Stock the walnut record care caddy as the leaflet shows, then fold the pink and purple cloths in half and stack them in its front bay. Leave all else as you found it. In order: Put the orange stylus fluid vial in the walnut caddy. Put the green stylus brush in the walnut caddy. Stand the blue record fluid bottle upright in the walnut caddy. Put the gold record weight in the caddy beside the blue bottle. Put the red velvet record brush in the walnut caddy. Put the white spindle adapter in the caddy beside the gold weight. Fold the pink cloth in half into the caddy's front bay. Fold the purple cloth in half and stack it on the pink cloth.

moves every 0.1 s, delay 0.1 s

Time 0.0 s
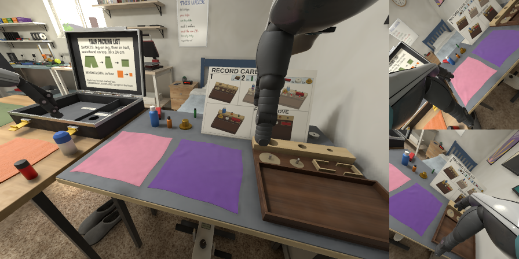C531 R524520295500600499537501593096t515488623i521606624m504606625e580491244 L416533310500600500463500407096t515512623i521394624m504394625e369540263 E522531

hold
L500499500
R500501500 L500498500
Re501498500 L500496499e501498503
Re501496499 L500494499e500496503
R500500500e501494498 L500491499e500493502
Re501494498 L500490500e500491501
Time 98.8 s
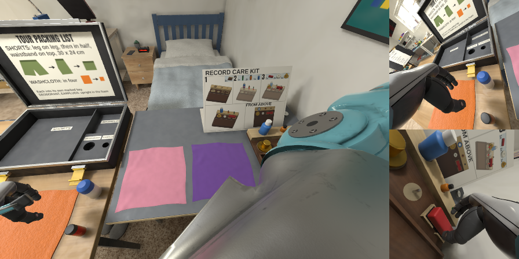C548 R627621350546589503493500600050t515514624i521579625m504579625e607510302 L400598272501600500572500430040t515481624i521426625m504426625e393576190 E454549

R505491555501508514500
R505503561501508514500
R505509562501508514500
R505512560502508514500
R505513557502509513500
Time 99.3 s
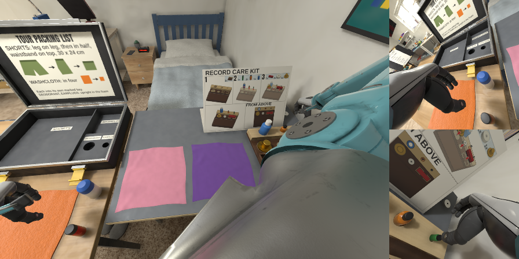C548 R628618381521598499509499600052t515513624i521580625m504581625e602519315 L400598272501600500572500430040t515481624i521426625m504426625e393576190 E454549

R505517551502508512500
R504522543501507510500
R503522528501505507500
R502520514501504505500
R500512506
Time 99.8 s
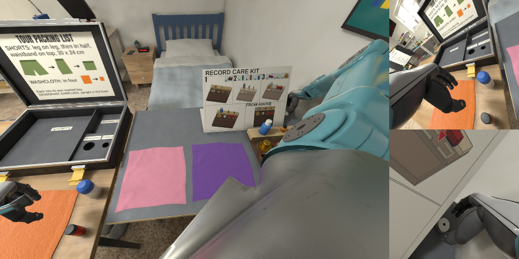C548 R630628402501600499521501598052t515513624i521580625m504581625e595542327 L400598272501600500572500430040t515481624i521426625m504426625e393576190 E454549

R500505502501500500500
hold
hold
hold
R500506499t500501500
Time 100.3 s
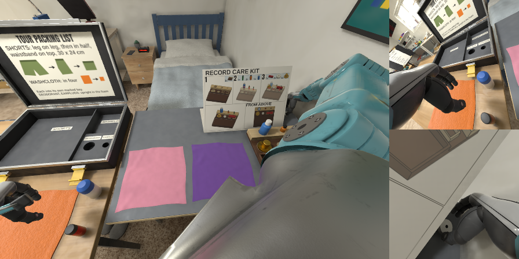C548 R630630404500600500522500598052t515513624i521580625m504581625e595544328 L400598272501600500572500430040t515481624i521426625m504426625e393576190 E454549

R500513498t501505500i500497500m500499500
R500516498t500503500i500498500m500498500
R500514499t500504500i500495500m500495500
R499508500
R500503500i500499500m501500500
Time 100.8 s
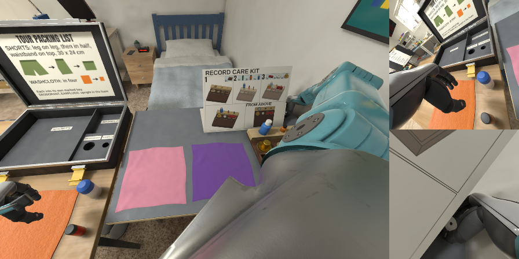C548 R630636403500600500522500598045t515517624i521576625m504577625e593550329 L400598272501600500572500430040t515481624i521426625m504426625e393576190 E454549

Rt501508500i500496500m500499500
Rt501510499i500494499m500498500
Rt501513498i499491499m500495499
Rt500512497i499491498m500494499
Rt500509498
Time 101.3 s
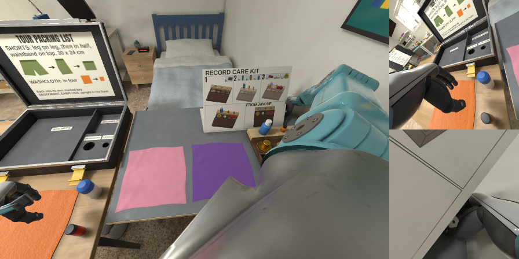C548 R630636403500600500522500598032t516526623i521571625m504574625e593550329 L400598272501600500572500430040t515481624i521426625m504426625e393576190 E454549

Ri500492499
Rt500509498m500495499
Rt501511498i500492499
Rm500495499
Rt501512497i500492498m500494499
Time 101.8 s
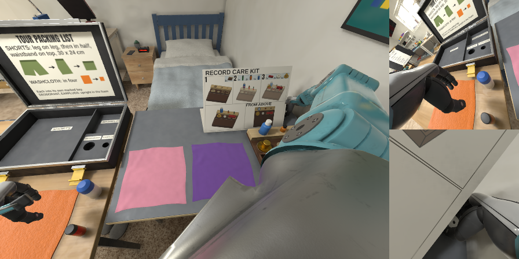C548 R630636403500600500522500598031t516526623i521570625m504573625e593550329 L400598272501600500572500430040t515481624i521426625m504426625e393576190 E454549

Rt501513497i500491498
R499494499t501514497
R499484498
R500471494501499500500
R498462485500496500500e518452483
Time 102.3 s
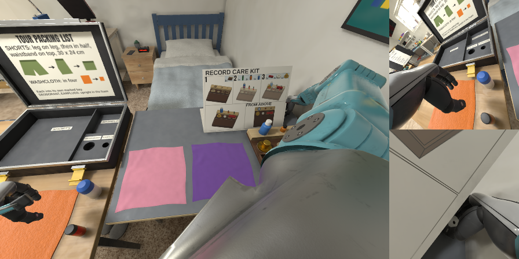C548 R629633403500600500522500598030t516526624i522569625m503573625e594546328 L400598272501600500572500430040t515481624i521426625m504426625e393576190 E454549

R497463475500488500500e521454475
R495473467500478501500
R495484466499474501500
R496493471499477501500
R495497472500478500500
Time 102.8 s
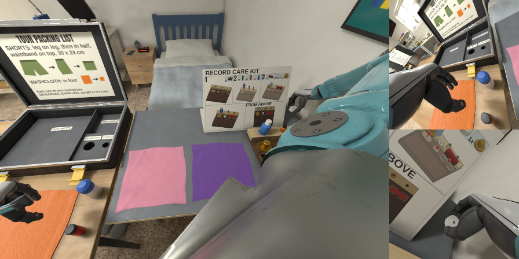C548 R627618390501600501496499600030t516526624i522569625m503573625e604527316 L400598272501600500572500430040t515481624i521426625m504426625e393576190 E454549

R493497468500474500500
R489496463499470501500
R485497461499468501500
R481497461499467500500
R478496462499467500500
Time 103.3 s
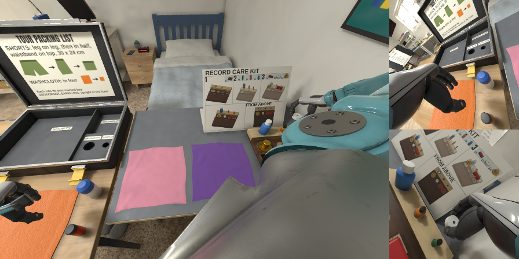C548 R623616372500600501449500586030t516526624i522569625m503573625e610524305 L400598272501600500572500430040t515481624i521426625m504426625e393576190 E454549

R479496467499470501500
R481497476499476501500
R481499479500478500500
R478502477500475500500
R477508475499476500500e501500497
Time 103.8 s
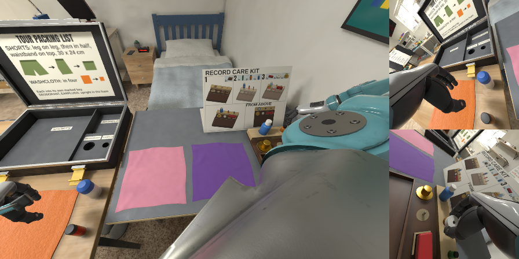C548 R612614356500600501414500551030t516526624i522569625m503573625e611520299 L400598272501600500572500430040t515481624i521426625m504426625e393576190 E454549

R477517475499481500500
R481524481499488501500
R489525489
R496518497500499500500
R500508499
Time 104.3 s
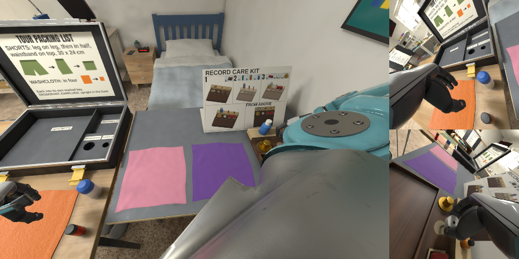C548 R602623346500600500403500524030t516526624i522569625m503573625e612523299 L400598272501600500572500430040t515481624i521426625m504426625e393576190 E454549

hold
hold
hold
R500501501499500500500
R499502501497500499500
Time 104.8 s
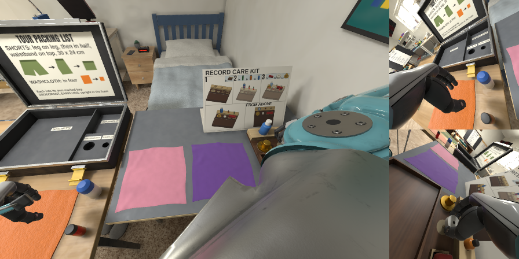C548 R602626346500600500403500524030t516526624i522569625m503573625e612524300 L400598272501600500572500430040t515481624i521426625m504426625e393576190 E454549

R498503501497500499500
R498504501i499492498m501493498
R500505500
R500505500
R500505500t500511498i499493499m501494499
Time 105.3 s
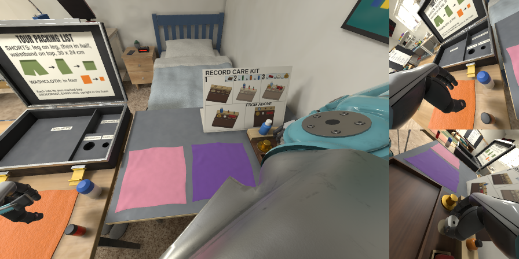C548 R601628346501600497403501524030t516526624i522569625m504573625e611525302 L400598272501600500572500430040t515481624i521426625m504426625e393576190 E454549

R500506500t500510498i499495499m501495499
R500500500t500511497i499495499m501494499
Rt500505498
R500498500t500504499i500496500m499496500
hold
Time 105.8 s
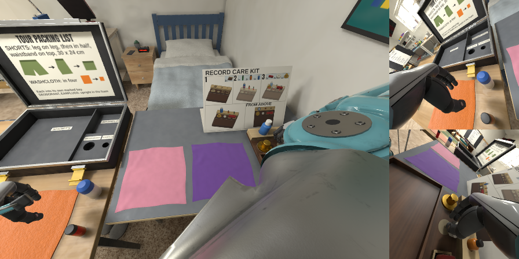C548 R601628345501600497403502524014t516536622i520563624m505567624e611525303 L400598272501600500572500430040t515481624i521426625m504426625e393576190 E454549

Rt500503500
Rt500503500i500497500m500497500
Rt500504499i500497499
Rt500505499i500496499m500496499
Rt499494503i501502502m500499501
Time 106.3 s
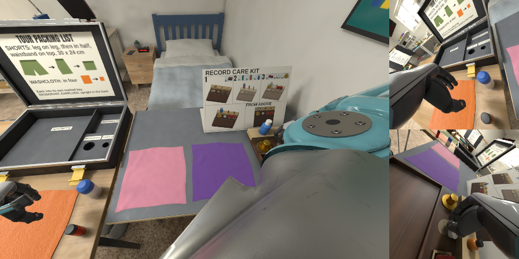C548 R601628346501600497403501524004t516541621i521557623m504563624e611525303 L400598272501600500572500430040t515481624i521426625m504426625e393576190 E454549

R500496500t499495503i501501502m500497501
R501491500500500501500t499497503i500499502m500497501
R501492499t500502501i500495500m500495500
Rt500504500i500494500m500495500
R500500500t500505500i500494500m500495500
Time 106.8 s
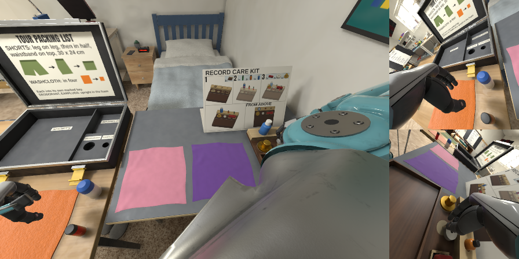C548 R601625346500600497403501524003t515538624i521555626m504557625e611524302 L400598272501600500572500430040t515481624i521426625m504426625e393576190 E454549

Rt500505500m500495500
Ri500497499m500495500
R500500501500496500500t500501500i500499499m500499500
R502500505500488500500t500491501i500509501m500510501
R503500508501481500500t500482500i501519501m500516500
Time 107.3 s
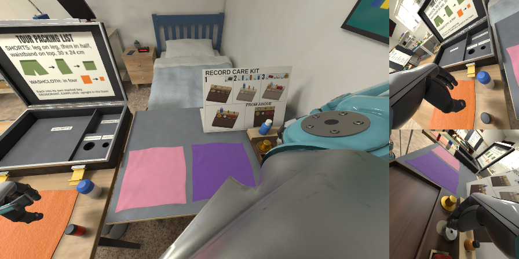C548 R601625346500600497402501520000t515541625i521553626m504553625e611524302 L400598272501600500572500430040t515481624i521426625m504426625e393576190 E454549

R503500509501477501500t500476500i500520500m500519500
R504500508501477500500t500481499i500518499m500514500
R504501508501478500500i499511499m500512500
R503501506501481500500
R501500504
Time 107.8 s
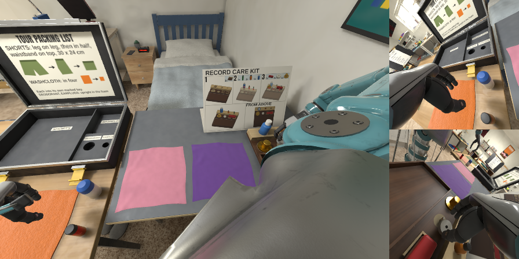C548 R603626350500600499402500480047t515516625i521578626m504577626e608530311 L400598272501600500572500430040t515481624i521426625m504426625e393576190 E454549

R500500501500497500500
hold
hold
hold
R500505500
R500510499
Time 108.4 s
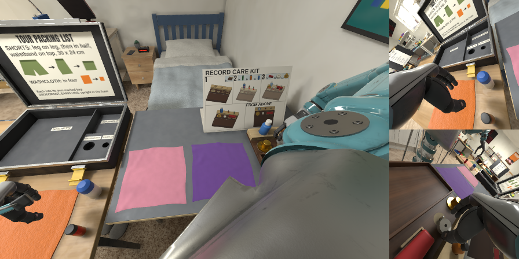C548 R603626351500600500403500475049t515515624i521579626m504579626e606531314 L400598272501600500572500430040t515481624i521426625m504426625e393576190 E454549

R500512500
R500511500500500499500
R500510500
R500509500
R500506500
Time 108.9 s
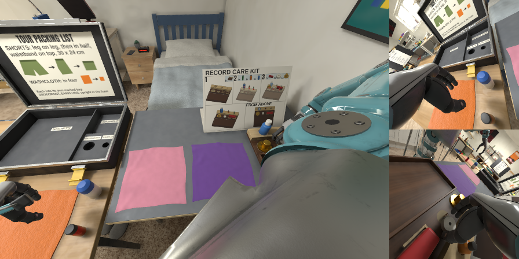C548 R604631351501600500403500475049t515515624i521579626m504579626e605534316 L400598272501600500572500430040t515481624i521426625m504426625e393576190 E454549

hold
R500500500
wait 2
Rt500507500i500495500m500494500
R500501499501500501500
Rt500506500i500494500m500494500
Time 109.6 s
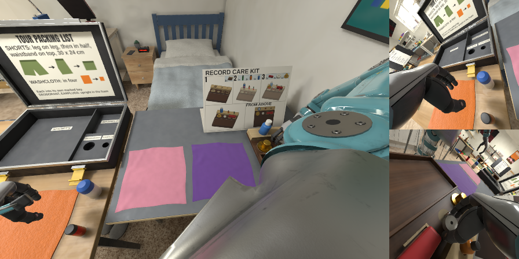C548 R603632351501600500403500475047t515516625i521578626m504578626e604535317 L400598272501600500572500430040t515481624i521426625m504426625e393576190 E454549

Rt500505500i500494500m500494500
Rt500504500i500494500m500494500
Rt500501500i500493500m500494500
Rt500503499i500497499m500499499
R500499500t501509498i500496498m500499498
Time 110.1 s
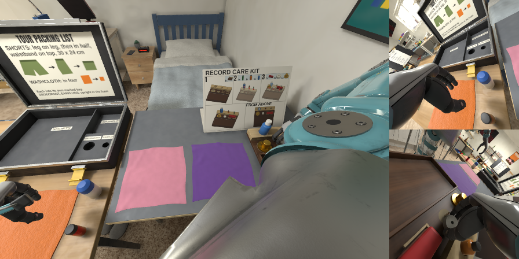C548 R603633351500600501403500475033t515521625i521570626m504569626e605535317 L400598272501600500572500430040t515481624i521426625m504426625e393576190 E454549

Rt501514497i500495498m500498498
R500496500i500493498
R500491500m500496499
R500487500
R500485500e506492489
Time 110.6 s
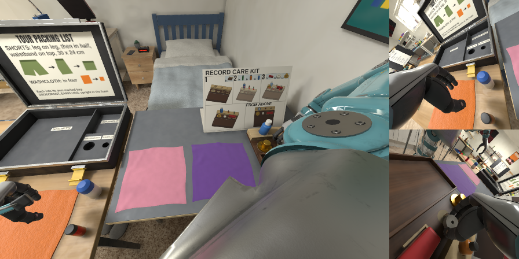C548 R603630351500600501403500475031t515523624i521570625m504569625e606533315 L400598272501600500572500430040t515481624i521426625m504426625e393576190 E454549

R500487497
R499491493
R498496489
R497499488
R497500490
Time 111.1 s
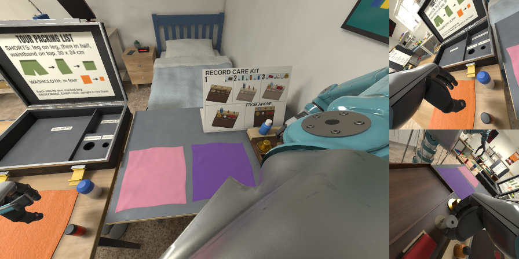C548 R603625347500600501403500475031t515523624i521570625m504569625e608529310 L400598272501600500572500430040t515481624i521426625m504426625e393576190 E454549

R499500495
hold
hold
R500501499
R500502498500500499500
R500503498500500498500
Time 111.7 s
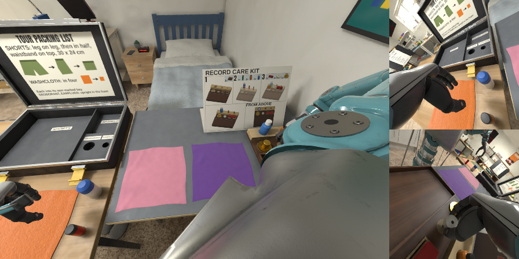C548 R602625345500600501403500475031t515523624i521570625m504569625e609528309 L400598272501600500572500430040t515481624i521426625m504426625e393576190 E454549

R500503499
R500504500
R500505500
R500505500
R500505500
